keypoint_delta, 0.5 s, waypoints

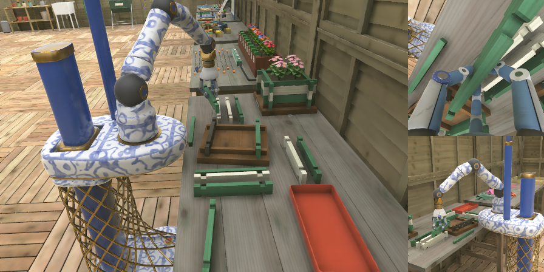R 2 540 1365, 0 100 0, 98 0 19, 29, tips 0 -13 148, 21 13 146, -24 15 146. Base. Camera 661, -3 49 87, 100 5 0

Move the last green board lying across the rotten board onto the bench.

R485579531516501510488501491t500516492i497490497m499492499 B500500500
